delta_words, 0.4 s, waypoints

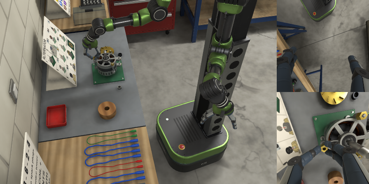R -312 1291 1396, 5 100 0, 100 -5 9, 6, tips 0 -12 144, 12 11 147, -12 12 146. L 340 1183 814, 0 100 0, 96 0 -28, 126, tips 0 75 145, 12 -74 147, -12 -74 147. Base. Camera 1439, -2 76 65, 100 3 0

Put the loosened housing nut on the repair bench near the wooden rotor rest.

R right 17 up 16 near 24 tipaway 0 close 6t500510495i500489496m500494497 L right 0
